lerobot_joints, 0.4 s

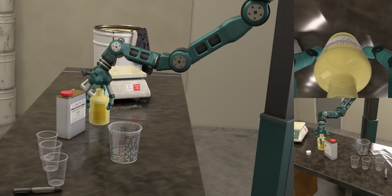R joints -35 46 56 23 -69 143, 541 372 80, 0 0 -100, -34 -94 0, 77, tips 0 -47 152, 40 23 152, -41 24 152. Torso joints 767. Camera -942 1549 648, 69 -67 -27, -69 -72 5
{"j1.pos": -34.9, "j2.pos": 45.9, "j3.pos": 56.4, "j4.pos": 23.4, "j5.pos": -69.5, "j6.pos": 142.9, "grip.pos": 52, "thumb_x.pos": 0.0, "thumb_y.pos": -46.6, "thumb_z.pos": 152.3, "index_x.pos": 39.6, "index_y.pos": 22.8, "index_z.pos": 152.0, "middle_x.pos": -41.0, "middle_y.pos": 23.7, "middle_z.pos": 152.3, "t1.pos": 767.1}

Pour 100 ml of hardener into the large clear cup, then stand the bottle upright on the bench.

{"j1.pos": -34.7, "j2.pos": 45.8, "j3.pos": 58.8, "j4.pos": 23.5, "j5.pos": -71.9, "j6.pos": 143.7, "grip.pos": 42, "thumb_x.pos": 0.0, "thumb_y.pos": -14.5, "thumb_z.pos": 142.2, "index_x.pos": 0.4, "index_y.pos": 0.3, "index_z.pos": 134.3, "middle_x.pos": -0.2, "middle_y.pos": -0.2, "middle_z.pos": 134.4, "t1.pos": 767.2}
